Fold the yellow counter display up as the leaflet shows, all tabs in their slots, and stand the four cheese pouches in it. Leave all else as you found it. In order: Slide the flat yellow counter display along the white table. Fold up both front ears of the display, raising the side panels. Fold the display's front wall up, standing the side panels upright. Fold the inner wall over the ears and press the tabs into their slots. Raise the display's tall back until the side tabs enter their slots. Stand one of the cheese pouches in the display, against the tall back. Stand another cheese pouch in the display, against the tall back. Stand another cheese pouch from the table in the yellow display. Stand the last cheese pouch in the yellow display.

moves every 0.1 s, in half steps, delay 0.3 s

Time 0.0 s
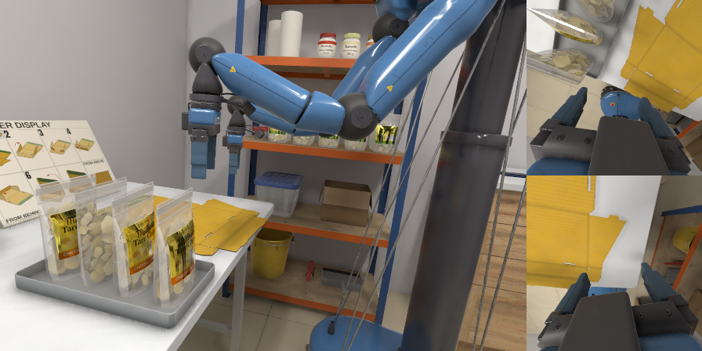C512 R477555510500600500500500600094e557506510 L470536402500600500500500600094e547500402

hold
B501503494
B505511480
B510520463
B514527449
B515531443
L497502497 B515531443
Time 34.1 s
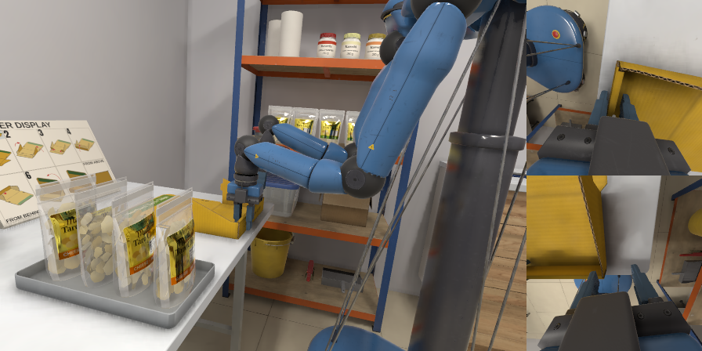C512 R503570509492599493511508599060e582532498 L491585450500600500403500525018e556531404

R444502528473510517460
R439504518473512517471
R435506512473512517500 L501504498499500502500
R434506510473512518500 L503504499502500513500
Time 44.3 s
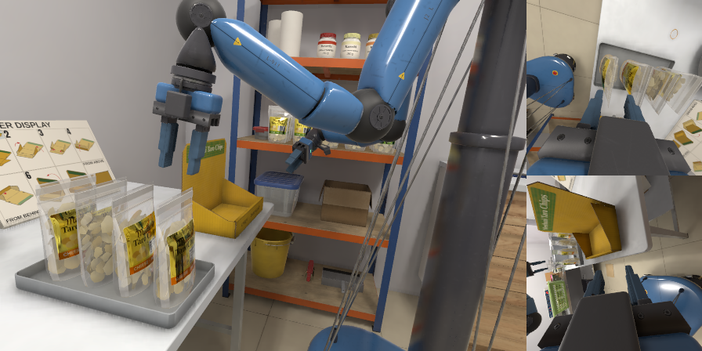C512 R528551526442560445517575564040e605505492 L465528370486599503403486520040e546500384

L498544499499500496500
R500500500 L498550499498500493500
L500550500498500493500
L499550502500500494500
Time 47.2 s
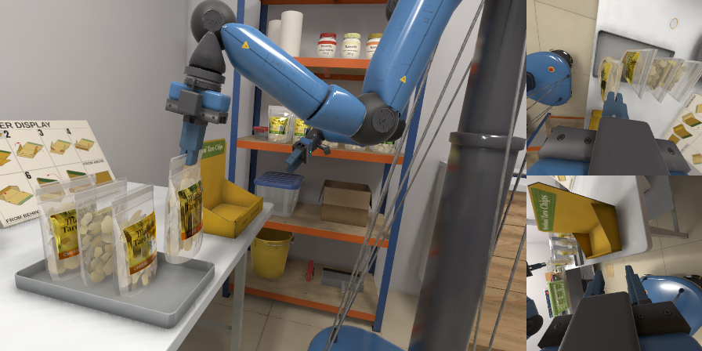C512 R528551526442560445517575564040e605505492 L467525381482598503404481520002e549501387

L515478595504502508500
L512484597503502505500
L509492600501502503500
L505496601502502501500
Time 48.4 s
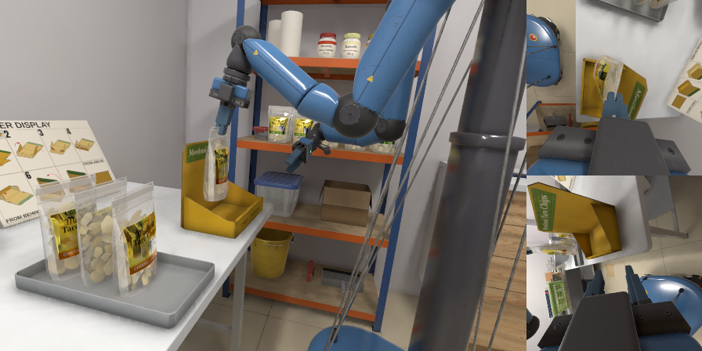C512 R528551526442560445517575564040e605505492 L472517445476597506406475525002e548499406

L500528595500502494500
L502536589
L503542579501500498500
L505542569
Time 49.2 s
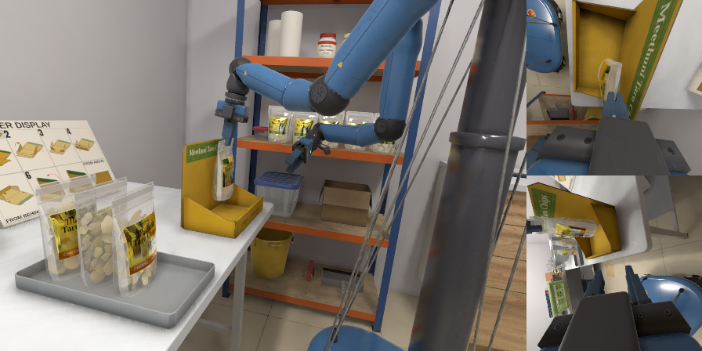C512 R528551526442560445517575564040e605505492 L472530484484599504405483527002e538488426

hold
hold
hold
hold
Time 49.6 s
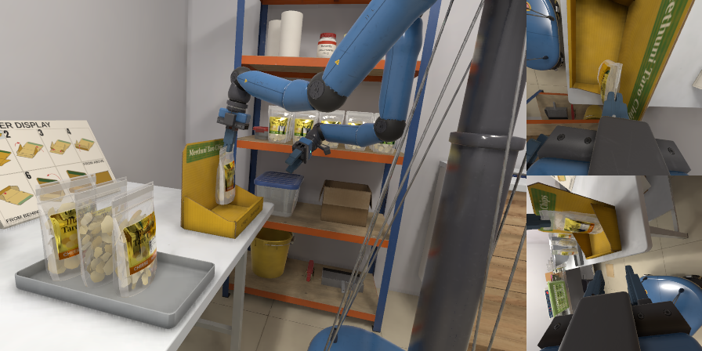C512 R528551526442560445517575564040e605505492 L472535490484599505405483527002e537486430

L500500500
hold
hold
hold
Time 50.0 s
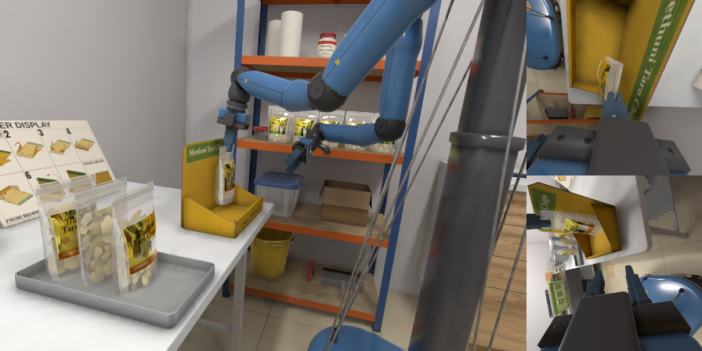C512 R528551526442560445517575564040e605505492 L472535490484599505405483527002e537486430

L499520504499502502500
L497542508
L500546506
L501536503500500500532
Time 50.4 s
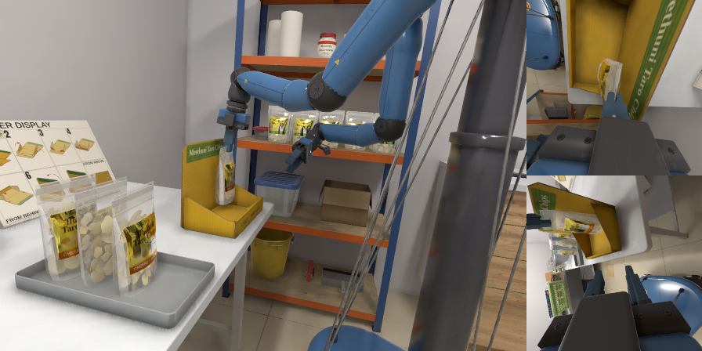C512 R528551526442560445517575564040e605505492 L472535490484599505405483527002e537486430

L502520501
L500504500
hold
L501500498
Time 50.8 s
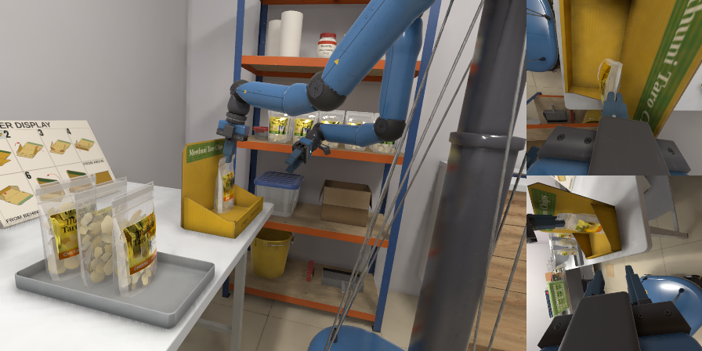C512 R528551526442560445517575564040e605505492 L472545491483599504405483527002e537486431

hold
hold
hold
L505456497
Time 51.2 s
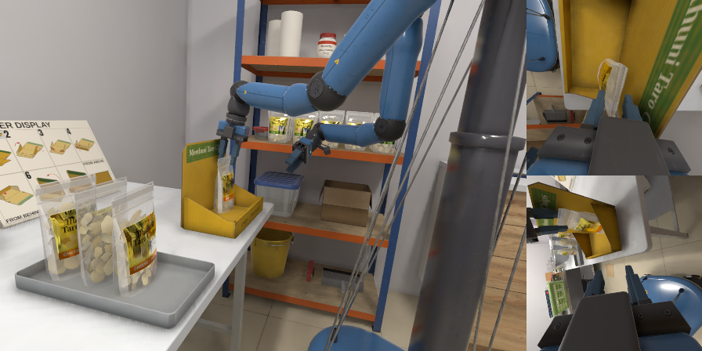C512 R528551526442560445517575564040e605505492 L472545491483598504405483527034e537485431

L508416490
L502416467499500497500
L492436441
L483464418499500497500
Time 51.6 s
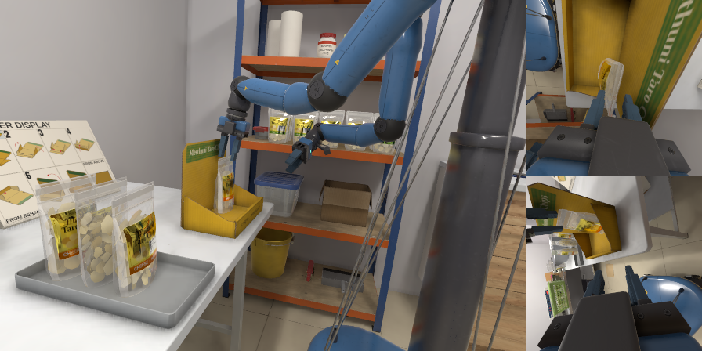C512 R528551526442560445517575564040e605505492 L472541491483598504405483527034e538486431

L479488405499500497506
L476500399499498496500
L476500401
L478500402499498497500
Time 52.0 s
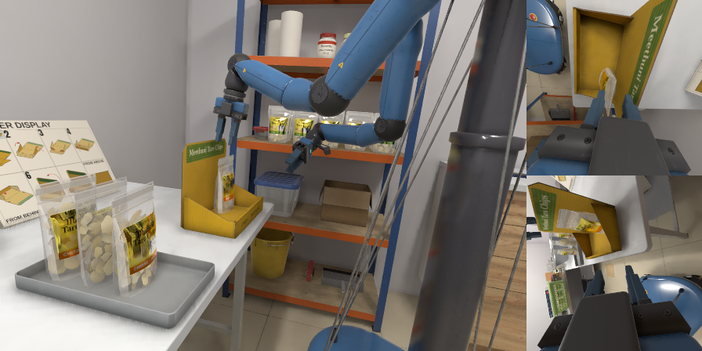C512 R528551526442560445517575564040e605505492 L470527477485599504405484528034e538489425

L478500402497496497500
L475500403
L477500404499496497500
L478500402499496497500
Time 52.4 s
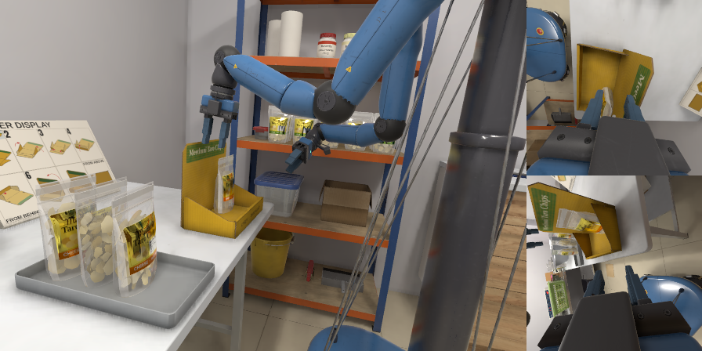C512 R528551526442560445517575564040e605505492 L465527455487599504404486526040e538493414

L476500401499496497500
L475500403498496499500
L475500403498496499500
L475500403499496497500
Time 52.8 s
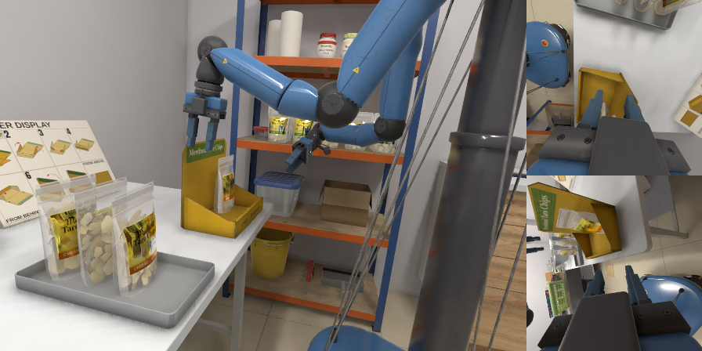C512 R528551526442560445517575564040e605505492 L460527433489599503404488524040e537495406

L475500403499496497500
L475502403499496497500
L475502403499496497500
L474500405498496499500
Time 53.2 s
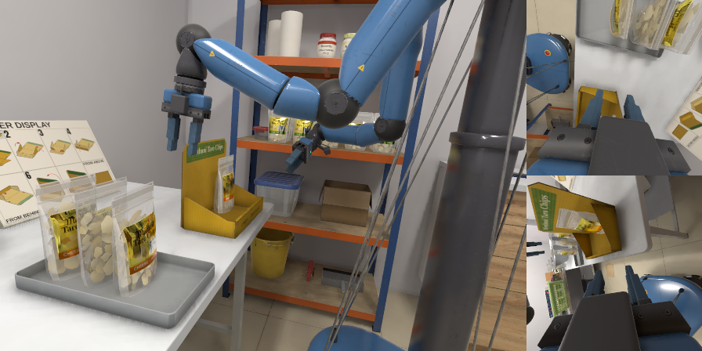C512 R528551526442560445517575564040e605505492 L454527412490599502403490521040e535495398

L474500405498496499500
L475500403499498497500
L475500410
L485500444
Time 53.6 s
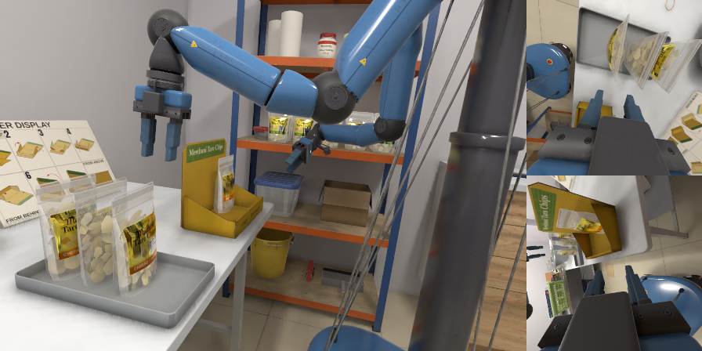C512 R528551526442560445517575564040e605505492 L449528393491600502402491518040e531493391

hold
R502500501
hold
hold
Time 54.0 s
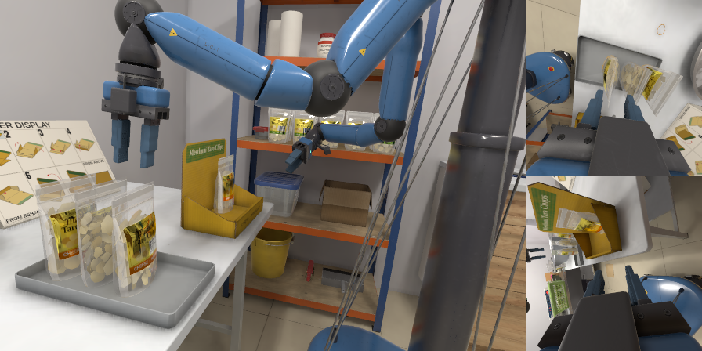C512 R528551526442560445517575564040e605505492 L444528375493600502402493517040e525489384

hold
L501522498
L503544499
L503552499
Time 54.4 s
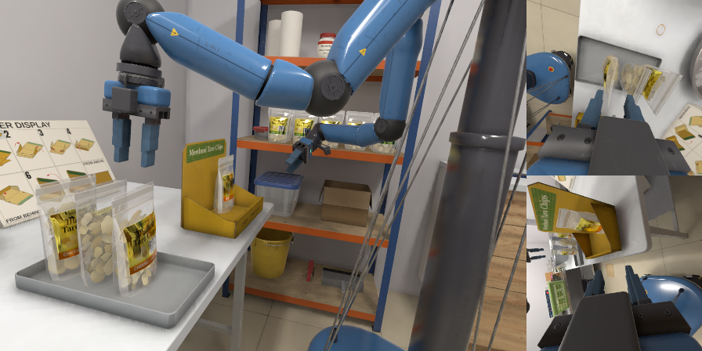C512 R528551526442560445517575564040e605505492 L444528375492600501402492518040e526489384

L502550501499500497500
L502550501
L500546500
L502530501
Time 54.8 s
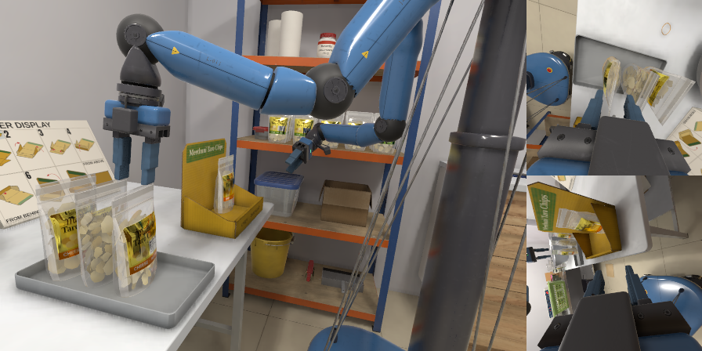C512 R528551526442560445517575564040e605505492 L444537375493600501402493517040e527490384

hold
hold
L500498500500500500460
hold
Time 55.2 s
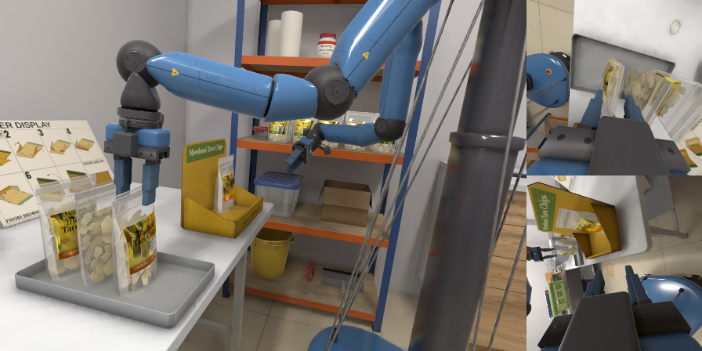C512 R528551526442560445517575564040e605505492 L445545375494600501402494517040e528491385

hold
hold
hold
hold
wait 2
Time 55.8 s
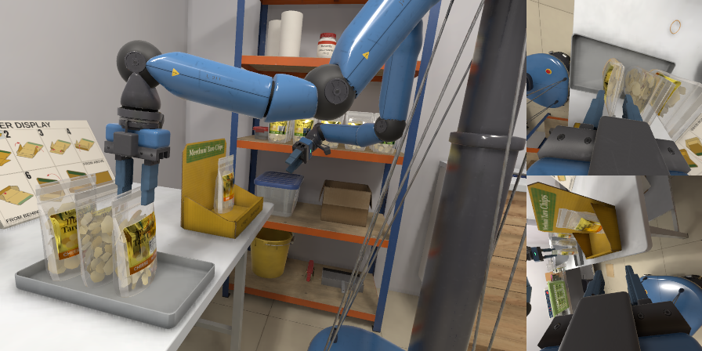C512 R528551526442560445517575564040e605505492 L445545375494600501402494518028e528491385

hold
hold
L499472502
L501446504501500503500
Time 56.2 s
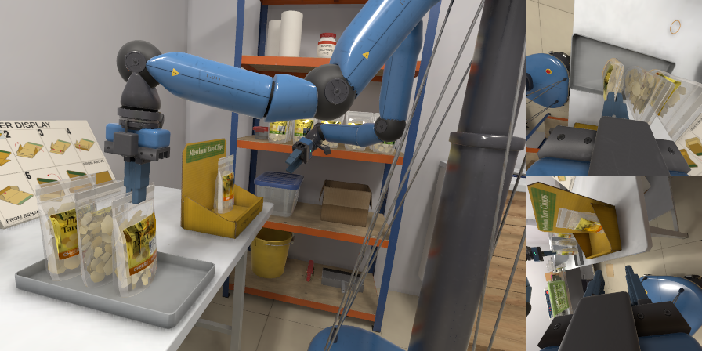C512 R528551526442560445517575564040e605505492 L445545375494600501402494517002e528491385

L504436512
L508436521
L509444537499500502500
L511454548499502502500
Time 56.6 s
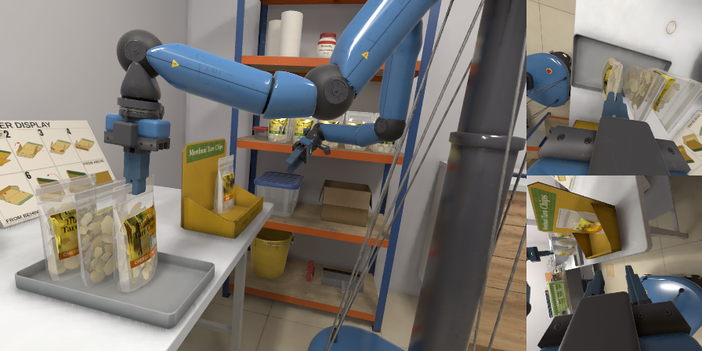C512 R528551526442560445517575564040e605505492 L444539376493600501402493518002e528491385

L517462563501504504500
L520464574502504507500
L524468582503504509500
L524468586504504512500
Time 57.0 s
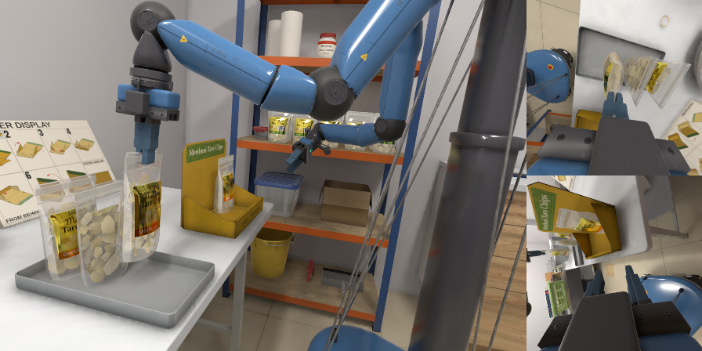C512 R528551526442560445517575564040e605505492 L447527383492600501402492518002e528491388

L525476590503504511500
L522482592503504509500
L522490594503504505500
L521496595501504503500
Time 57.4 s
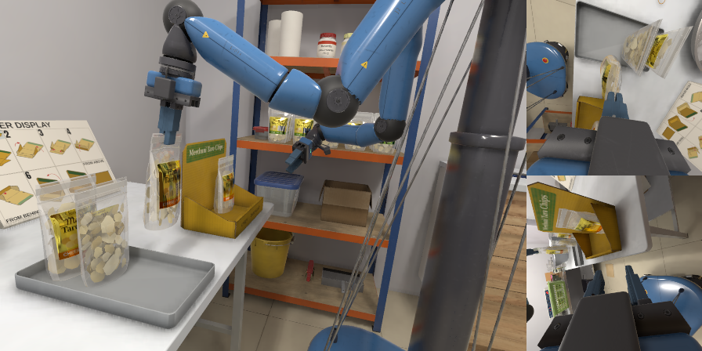C512 R528551526442560445517575564040e605505492 L452520401485599503403484521002e534494394

L521500595501504498500
L521500595501506496500
L519500597
L519500597501502498500
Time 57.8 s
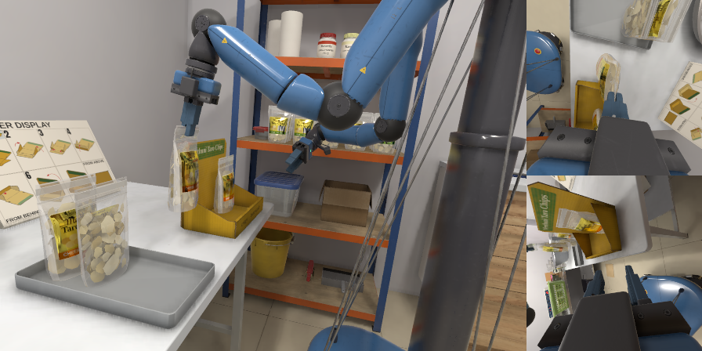C512 R528551526442560445517575564040e605505492 L457517422480598504405480523002e537496401

L519500589499502497500
L516498579
L514498566
L510500552
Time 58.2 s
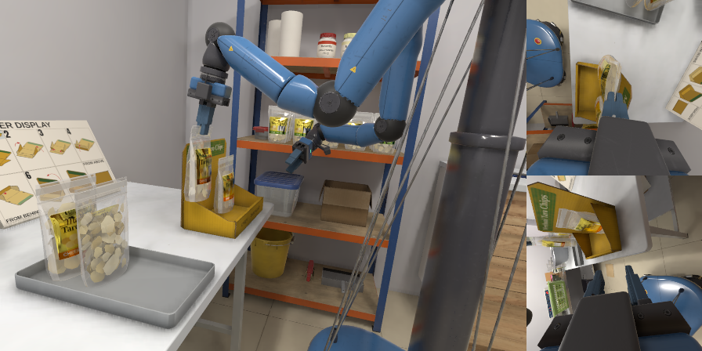C512 R528551526442560445517575564040e605505492 L461518443483598505405482526002e537494409

L508500534
L506500521
L501498509
hold
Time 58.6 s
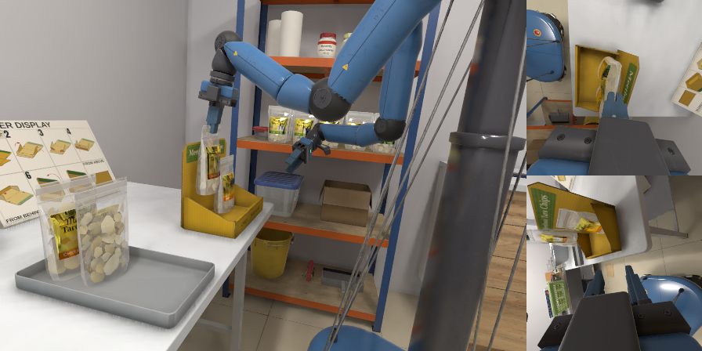C512 R528551526442560445517575564040e605505492 L464518458483599504405483526002e536491416

L500498500
hold
hold
hold
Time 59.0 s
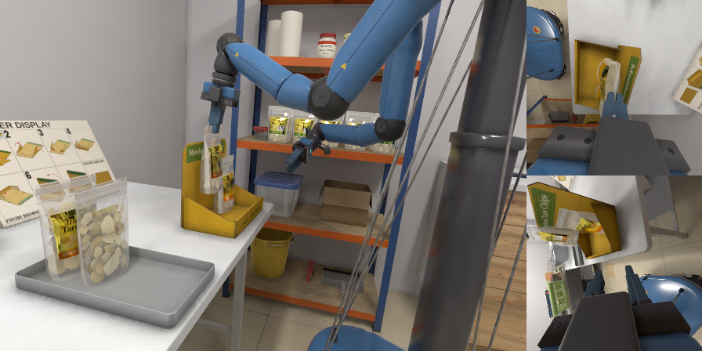C512 R528551526442560445517575564040e605505492 L465518461483599504405483526002e536491417

hold
hold
L498528499
L496558501
